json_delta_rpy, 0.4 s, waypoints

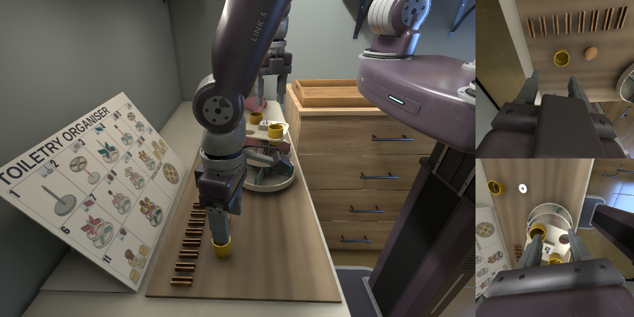R 377 -132 237, 0 1 -100, -96 -27 0, 51. L 474 223 125, -1 0 -100, -27 -96 0, 59. Base. Camera 437 529 449, 5 -85 -52, -100 -4 -2

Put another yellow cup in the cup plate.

{"right": {"position": {"x": 12.5, "y": -154.3, "z": -24.0}, "rotation": {"roll": -0.6, "pitch": -0.3, "yaw": -13.8}}, "left": {"position": {"x": 19.4, "y": -18.8, "z": -37.6}, "rotation": {"roll": -0.3, "pitch": -0.4, "yaw": 0.5}}, "base": {"forward": 0.1, "left": 0.1, "turn_left": 0.0}}
